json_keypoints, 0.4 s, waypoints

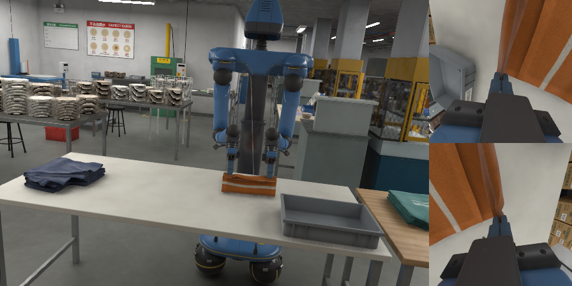R 538 -84 107, 43 4 -90, 90 9 44, 6. L 518 121 107, 43 4 -90, -90 -8 -43, 6. Base. Camera 2190 28 687, -96 -12 -25, -14 99 8
{"right": {"points": [486.1, -88.6, 214.7, 526.5, -85.0, 101.0, 549.7, -82.8, 112.3]}, "left": {"points": [466.6, 116.2, 215.1, 506.9, 119.7, 101.4, 529.9, 121.8, 112.5]}, "base": [0.0, 0.0, 0.000]}

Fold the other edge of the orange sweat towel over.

{"right": {"points": [435.8, -92.3, 197.2, 490.1, -87.8, 89.5, 512.9, -85.6, 104.5]}, "left": {"points": [416.3, 112.1, 197.8, 470.5, 116.3, 89.9, 493.0, 118.4, 104.7]}, "base": [0.0, 0.3, 0.000]}
